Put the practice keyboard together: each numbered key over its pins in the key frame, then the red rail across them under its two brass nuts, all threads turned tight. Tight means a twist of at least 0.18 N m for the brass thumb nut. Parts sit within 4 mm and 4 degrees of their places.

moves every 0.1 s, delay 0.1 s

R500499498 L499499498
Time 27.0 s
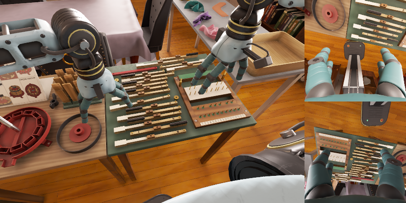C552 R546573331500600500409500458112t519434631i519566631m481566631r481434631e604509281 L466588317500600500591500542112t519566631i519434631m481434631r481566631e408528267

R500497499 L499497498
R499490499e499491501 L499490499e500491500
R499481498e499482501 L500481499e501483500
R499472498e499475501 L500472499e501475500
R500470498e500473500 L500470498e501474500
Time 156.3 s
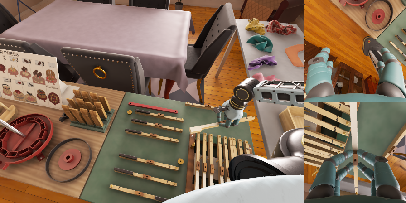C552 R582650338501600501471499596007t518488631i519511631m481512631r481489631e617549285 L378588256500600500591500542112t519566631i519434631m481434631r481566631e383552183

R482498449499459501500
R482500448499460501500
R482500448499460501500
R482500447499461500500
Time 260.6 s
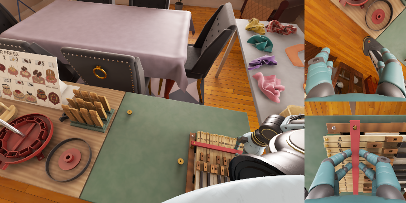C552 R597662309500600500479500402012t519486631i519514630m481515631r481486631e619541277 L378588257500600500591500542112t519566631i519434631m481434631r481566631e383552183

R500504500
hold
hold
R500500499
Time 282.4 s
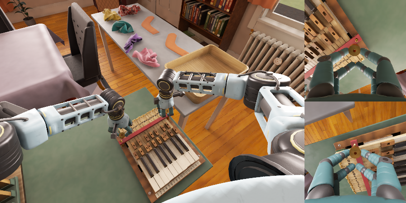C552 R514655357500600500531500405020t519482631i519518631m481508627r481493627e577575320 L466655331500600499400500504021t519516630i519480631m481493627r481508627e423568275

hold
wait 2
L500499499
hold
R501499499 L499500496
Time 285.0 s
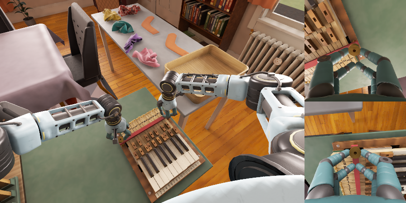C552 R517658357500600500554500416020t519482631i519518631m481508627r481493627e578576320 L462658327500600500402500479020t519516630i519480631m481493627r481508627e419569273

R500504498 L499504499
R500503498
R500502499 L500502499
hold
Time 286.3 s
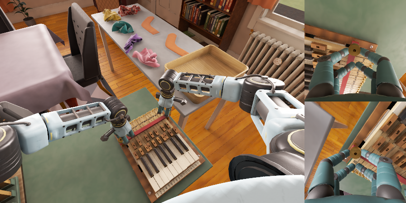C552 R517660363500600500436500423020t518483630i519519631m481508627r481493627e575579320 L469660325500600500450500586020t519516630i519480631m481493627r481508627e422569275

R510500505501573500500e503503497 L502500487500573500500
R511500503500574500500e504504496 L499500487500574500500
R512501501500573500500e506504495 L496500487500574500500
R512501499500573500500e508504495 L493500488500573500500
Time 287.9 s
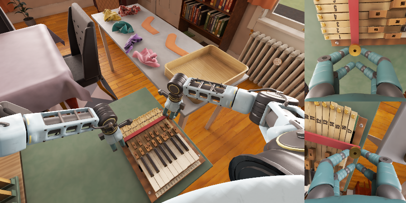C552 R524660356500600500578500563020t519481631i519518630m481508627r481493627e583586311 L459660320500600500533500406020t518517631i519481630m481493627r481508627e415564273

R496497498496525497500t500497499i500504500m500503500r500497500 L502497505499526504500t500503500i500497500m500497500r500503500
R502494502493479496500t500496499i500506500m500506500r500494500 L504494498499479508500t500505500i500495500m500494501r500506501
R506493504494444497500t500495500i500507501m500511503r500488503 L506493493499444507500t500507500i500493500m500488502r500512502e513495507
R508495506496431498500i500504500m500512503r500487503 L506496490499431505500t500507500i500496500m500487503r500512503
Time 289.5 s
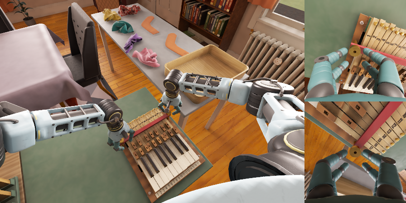C552 R521658364501600508400500509034t518475631i519525631m481525631r481475631e580578318 L468658320507600496544500590034t518525631i519475631m481475631r481525631e418564274

R491499495500428500500 L500499509500427500500
R491499493500428500500 L498499509501427500500
R492499491500428500500 L496500508500428500500
R493499490500428500500 L494500507500428500500e503497502
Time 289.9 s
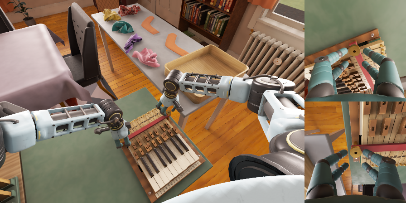C552 R517658362494600505436500424034t518475631i519525631m481525631r481475631e580577318 L468658324507600504450500587034t518525631i519475631m481475631r481525631e418564274

R496500489500428500500 L492500506500428500500
R498501489500427500500 L490501504500428500500
R501501489500427500500e497495504 L489501502500427500500
R502501489500431500500t500504500i500496500m500495500r500504500 L489502500500431500500t500496500i500504500m500505500r500495500
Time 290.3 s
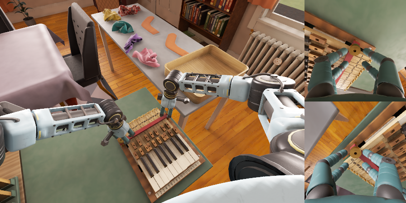C552 R516659359492600499505500400034t518475631i519525631m481525631r481475631e580576319 L465659326503600507404500530034t518525631i519475631m481475631r481525631e419563275

R501500492500452500500 L492501499500451500500
R501500495500475500500i500496500m500495500r500504500 L496500498t500496500
Rt500504500i500496500m500495500r500504500 L498499498500492500500t500496500i500504500m500505500r500495500
Rt500504500i500496500m500496500r500504500 Lt500496500i500504500m500504500r500496500
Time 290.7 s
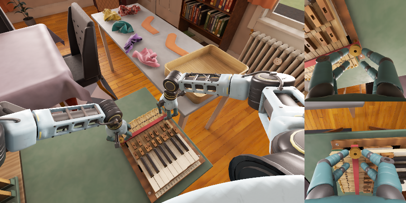C552 R517659357494600495556500417026t518479631i519521631m481520631r481479631e579575319 L463659326499600507403500476026t518521631i519479631m481480631r481520631e419563275

Ri500496500r500504500 Lt500496500
Rt500501500i500498499m500498499r500502499 Lt501500500i500499500m500501500r500500501
Rt500503499i500493498m500494498r500506498 Lt500497499i500504499m500504499r500496499
Rt500506498i500488496m500489496r500510497 Lt500494498i500510497m500509497r500491497
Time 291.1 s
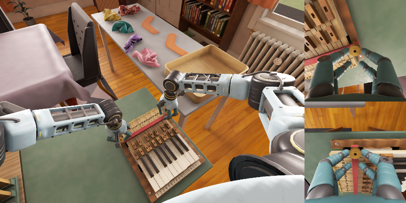C552 R517659357494600495556500417023t518481631i519520631m481516630r481483630e579575320 L463659326498600507403500476024t519520631i519479631m481483631r481517631e419563275

Rt500507497i500487495m500489496r500510496 Lt500492497i500513496m500512495r500488495
Rt500508497i500486495m500491496r500509497
Rt500509497m500495498 Lt500491497i500513496m500507497r500493497
Rt500508498i500487496
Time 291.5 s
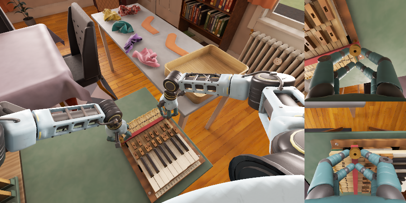C552 R517659357494600495555500417021t518482630i519519631m481506627r481493627e579575319 L463659326498600507403500476021t519518630i519481631m481493627r481507627e419563275

Rm500498500r500502500 Lm500503500
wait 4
R499498498 L499499498
hold
hold
R498499502501523500500 L503499498500524500500
R497499505501547500500 L507499498500548500500
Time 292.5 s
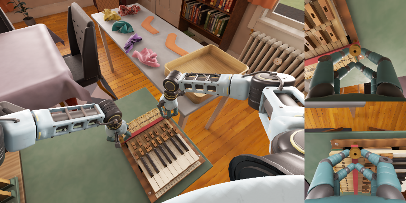C552 R517659357494600495555500416021t519482630i519519631m481506627r481493628e579575319 L463659326499600507403500477021t519518630i519481631m481494628r481507627e418563274

R497499508500566500500 L509499496500566500500
R498498509500571500500 L509499495500571500500
R501498509500572500500e498504499 L508499493500572500500
R503498509501573500500e499502499 L507499491501573500500
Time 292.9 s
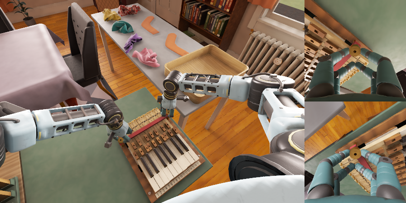C552 R516659360492600501484500401020t518482630i519519631m481506627r481493628e579577318 L466659325504600506412500548021t518518630i519481631m481494628r481507627e418564274

R505499508501573500500e499502499 L505499489501573500500
R507499507501573500500t500506498m500499499r500501499 L502499488500573500500
R508499505500572500500i500487496m500499500 L500499488500573500500
R509499503500572500500i500488496r500500499 L498499488500573500500
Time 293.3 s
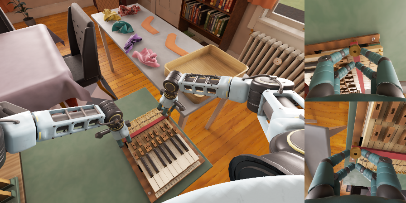C552 R519659363496600507410500457020t518482630i519519631m481507627r481492628e579578318 L468659322508600501490500600021t518518630i519481631m481494628r481507627e418565274

R510498500500572500500 L495499488500573500500t500493498i501513495m500502499r500498499
R510498498500573499500i500486495r500501500 L493499489500573500500
R509499496500573499500e499505498 L491499491500573500500
R508499494500573500500t500507498m500498499r500502500e499505498 L489499493500573500500
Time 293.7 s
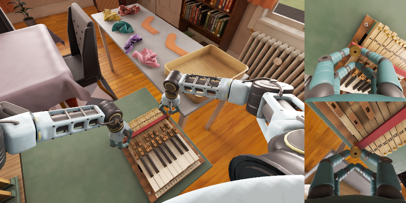C552 R522659363503600507409500541020t518482630i519519631m481506628r481492628e579580317 L467659318506600494570500572021t518518631i519482631m481494628r481507627e417565274

R507499492500572500500r500502499e499505498 L488499495500572500500
R506499491500572500500 L488499497501572500500
R504499489500572500500t500507498i500488496 L488499500501572500500
R502499489500573500500i500489496m500499500r500501500 L488499502501573500500e505495504
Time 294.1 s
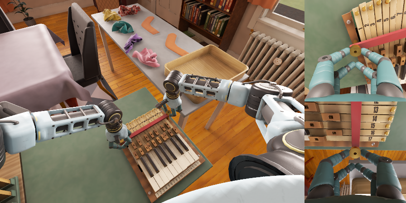C552 R524659361507600503461500592020t518482631i519518631m481506628r481492627e580582316 L464659317501600492600499505021t518519631i519482630m481494628r481507627e418565274

R500499488500573500500 L489499504500573501500
R497499489500573500500t500507498m500500499r500500501 L490499506501573501500
R495499490500572500500i500490497m500500499 L492499508501573500500
R493499491500572500500t500505499i500493498m500501500e497508496 L493499509500573500500t500493498i500509497
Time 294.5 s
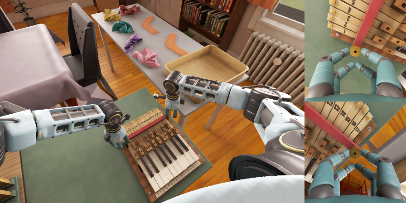C552 R525659358507600497545500589020t518481631i519518631m481507628r481492628e579586314 L461659319494600494569500427021t518519631i519482630m481494628r481507627e419563275

R492499492500572500500t500502499i500498499m500500501e497508497 L496499510500573500500t500498499i500503499m500501500r500499500
R491498494500565500500t500499500i500501500m500501501r500499500 L498499509500564500500t500501500i500499500m500499500r500501500
R496497497500525500500t500497500i500503500m500503501r500497500 L499498503501524500500t500503500i500497500m500497500r500503500
R503496500500479500500t500495500i500505500m500505500r500494500 L500496496501478500500t500505500i500495500m500495500r500505500
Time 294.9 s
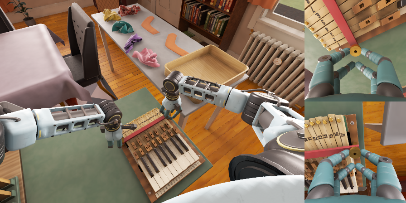C552 R522659355502600493596500530023t518480631i519519631m481507628r481491629e579588312 L459659322492600500495499400023t518520631i519481631m481493628r481508628e419562275

R507497503500444500500t500493500i500508500m500513502r500488502 L501497491501444500500t500507500i500492500m500486502r500512502
R508498505500431500500t500496500i500505500m500514502r500487502 L503498489500431500500t500505500i500496501m500486503r500513503
R506499506500428500500i500502500m500512502r500489502 L505499489500428500500t500501500m500487502r500512503
R505499508501428500500m500508501e500489507 L506499490500428500500e500502500
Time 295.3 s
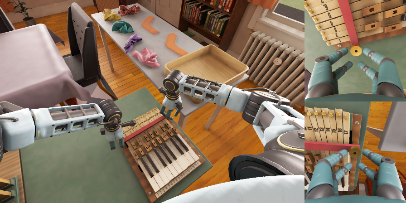C552 R524658357506600496554500584035t518474631i519526631m481520630r481479630e580585314 L460658319494600495560500420036t518527631i519475631m481480630r481520630e418563275

R502499509500428500500r500496501e499489507 L508500492500428500500m500495501r500505501e501502500
R500499509500427500500e499490507 L509500494500428500500e501502500
R498499509500427500500e499492506 L510500497500427500500
R496499508501427500500 L510499499500427500500
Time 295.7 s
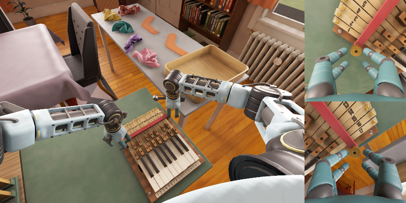C552 R525659360508600501482500598035t518474631i519525631m481524631r481476631e580582316 L463658317498600492599500483034t518525631i519475631m481475631r481524631e418563274

R494499507501428500500 L510499501500427500500
R492498506500428500500 L509499503500428500500
R491499504500428500500 L508499505500428500500
R490499502500428500500 L506499507500428500500
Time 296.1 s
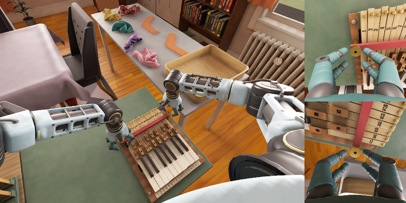C552 R523658363504600507414500550035t518474631i519525631m481524631r481475631e580580317 L467658318505600494577500564034t518525631i519475631m481475631r481525631e418564274

R489499500500428500500 L504500508500428500500
R489499498500428500500e497493505 L502500509501428500500
R489499496501427500500 L500499509501428500500
R491499493501427500500 L498499509501427500500e503496502
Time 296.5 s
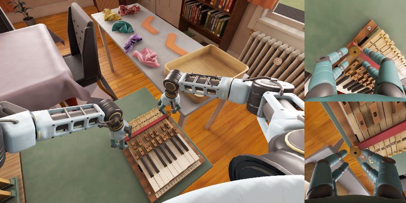C552 R519658364497600507410500457035t518474631i519525631m481524631r481475631e580578318 L468658322508600501491500600034t518525631i519475631m481475631r481525631e418564274

R492499491500427500500 L495499508500427500500e503496502
R494499490500428500500 L494500507500427500500e502496501
R496500489500428500500 L492500505500428500500e502499501
R498501488500428500500 L491501504500428500500e501500500
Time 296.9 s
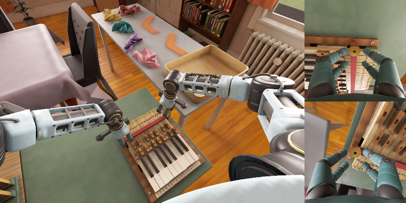C552 R516659361492600502473500404035t518474631i519525631m481524631r481475631e580576319 L466659325504600506419500558034t518525631i519475631m481475631r481525631e419563275

R500501488500428500500 L489501502500428500500e502500501
R502501489500431500500t501505500i500495500m500496501r500505500 L489502500500431500500t500495500i500506500m500505500r500496500
R502500492500451500500 L492501499501451500500
Rt500505500i500495500r500505500 L496500498t500495500i500506500m500505500r500496500
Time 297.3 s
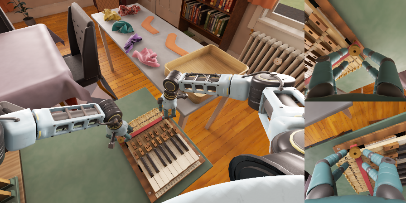C552 R517659357493600496544500410031t518476631i519523631m481523631r481477631e579575319 L463659326499600507401500489030t518523631i519477631m481477631r481524631e419563275

R500499498500492500500t500505500i500495500m500495500r500505500 L499499498500492500500t500495500i500502499m500505500r500496500
Rt500502499i500497499m500497499r500503499 Lt500496500m500504500r500496500
Rt500505499i500492498m500492498r500508498 L499499499t500499500i500502499m500501500r500498500
Rt500507498i500488496m500488496r500512496 Lt500498499i500508498m500504499r500496499
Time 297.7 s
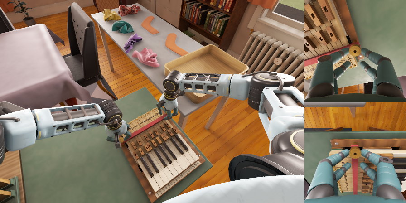C552 R517659357493600495556500417023t519480631i519520631m481519631r481482631e579575320 L463659326498600507403500476023t518519631i519479631m481482631r481519631e419563275

Rt500508498i500486496m500488496r500512496 Lt500495498i500513496m500509497r500492497
Rt500509497i500485495m500490496r500509496 Lt500492497i500516495m500512495r500489496
Rm500494498
Rr500503499 Lt500491497i500515495m500507497r500493498
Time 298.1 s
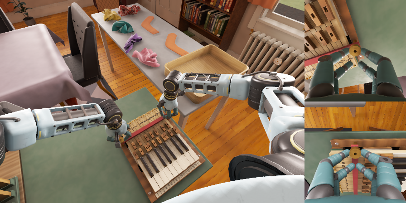C552 R517659357493600495556500417020t519482631i519518631m481507627r481493627e579575319 L463659326498600507403500476020t518518631i519481631m481490628r481511628e419563275

Lm500503499r500497499
hold
hold
R498499502501524500500 L503499498500524500500
R497499505501548500500t500508498i500487496m500499500r500501500 L506499498500548500500
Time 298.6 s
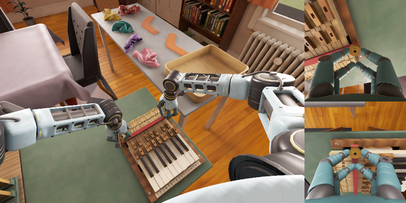C552 R517659357493600495555500417020t519482631i519519631m481507627r481493627e579575319 L463659326498600507403500477020t518517630i519481631m481494627r481508627e419563275

R497499508500566500500 L509499497500566500500
R499499509500571500500t500507498e498503499 L509499495500571500500
R501499509500572500500t500506498i500488496m500501500r500500499e498502500 L508499493500573500500
R503499509501573500500t500505499i500490497r500499501 L507499491500573500500
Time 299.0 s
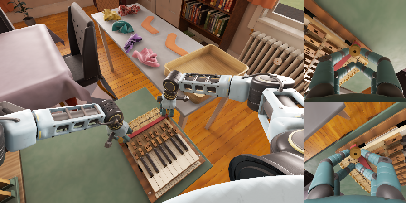C552 R516659360492600501484500401020t519482631i519519631m481507628r481493628e579576319 L466659326504600507412500548020t518517630i519481631m481494627r481508627e419564274

R505499507500573500500t500504499i500491497m500503501r500497501 L505499489500573500500
R507499506500572500500 L502499488500573500500
R509499504500572500500t500504499i500492498m500503501 L500499488500573500500
R510499502500572500500r500498501 L498499488500573500500
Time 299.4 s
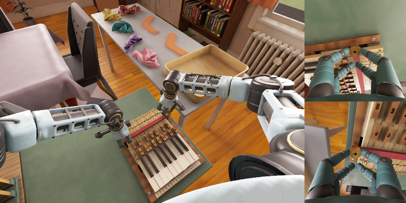C552 R519659363496600507410500457021t518482631i519519631m481510629r481491629e579578318 L468659322508600501490500600020t518517630i519481631m481494627r481508627e418564274

R510499500500573500500 L496499488500573500500
R510499498500573499500i500491497e498504498 L493499489500573500500
R509499496500573499500e497504499 L491499491500573500500
R508499494500572499500 L490499492500573500500
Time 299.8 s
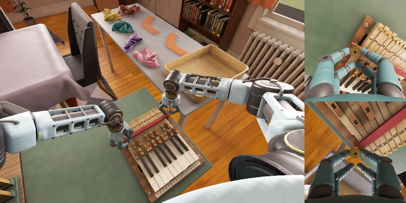C552 R522659363503600507409500541021t518482631i519519631m481511629r481490629e579580317 L467659319506600494569500572020t518518631i519482631m481494627r481508627e418565274

R507499492500572500500 L489499494500573500500
R505499490501572500500 L488499497500573500500
R503499489501573500500t500504499i500493498 L488499499500573500500
R501499488500573500500i500493498 L488499501500573500500e503495502
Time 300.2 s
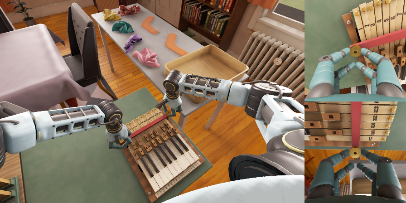C552 R525659361507600503471500596021t518482631i519519631m481511629r481489629e580582315 L464659317500600492600500494020t518519631i519483631m481494627r481508627e418565274

R499499488500572500500 L489499504501573500500
R497499489500572500500e498506497 L490499506501573500500
R495499490500572500500 L492499507501572500500
R493499491500573500500t500503499i500495499 L493499508500572500500t500493498i500510497m500501500
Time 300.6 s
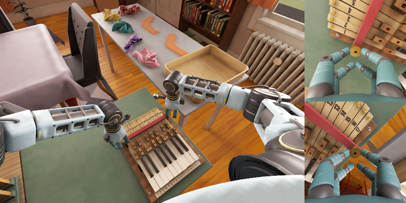C552 R524659357506600496554500584021t518481631i519519631m481511629r481489629e579585314 L460659319494600495561500420020t518519631i519483631m481494627r481508627e419563275

R491499493500573500500t500501500i500498500 L496499509500573500500t500498499i500503499m500501500
R491499494500565500500t500499500i500501500m500501500r500499500 L497499509500565500500t500501500i500499500m500499500r500501500
R496498497500525500500t500497500i500503500m500504500r500496500 L499498503500525500500t500503500i500497500m500497500r500503500
R503497500500479500500t500495499i500506499m500506500r500494500 L499497496500479500500t500505500i500495500m500494501r500506501
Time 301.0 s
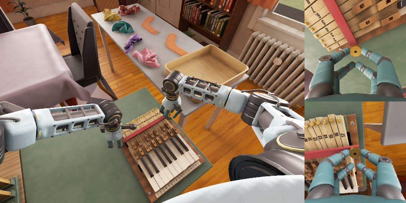C552 R522659355502600492596500529023t518480632i519520631m481511629r481489629e579588312 L459659322492600500495500400023t519520631i519481631m481493627r481508627e419563275

R507497503500444500500t500493499i500508499m500510501r500489501e501490507 L501497491500444500500t500507500i500493499m500487502r500512502
R508497505500431500500t500496500i500504500m500510502r500489502e501488508 L503498489500431500500t500505500i500495500m500486503r500512503
R506498507501428500500m500508502e500488509 L505499489500428501500t500501500m500488503r500511503
R505499508501427500500m500505501r500495501 L507499490500427501500m500492502r500507502e501501500
